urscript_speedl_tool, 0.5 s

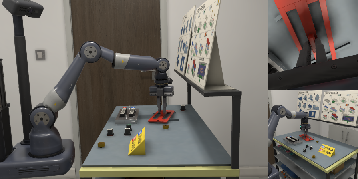R 127 296 1271, 0 100 0, 95 0 -31, 13. Base. Camera 342, -1 15 99, 100 4 0

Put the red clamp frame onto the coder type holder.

speedl(in_tool([-0.007, -0.030, -0.035, 0.00, 0.00, -0.05]), a=5)
rq_move(239)
set_base([0.000, 0.000, 0.000])
